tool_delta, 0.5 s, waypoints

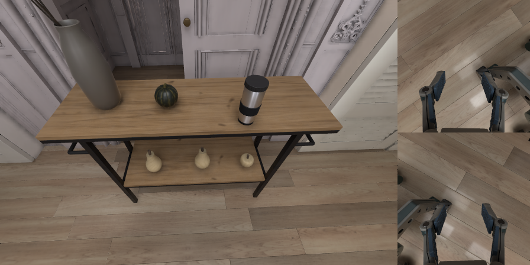R 282 893 -99, -26 89 37, 83 1 56, 64. L -287 893 -98, 26 89 37, 82 -1 -57, 66. Base. Head 0 49. Camera 951, 0 76 65, 100 0 0

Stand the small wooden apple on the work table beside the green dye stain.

R500500500500500500500 L499500501500500500500 B633570461
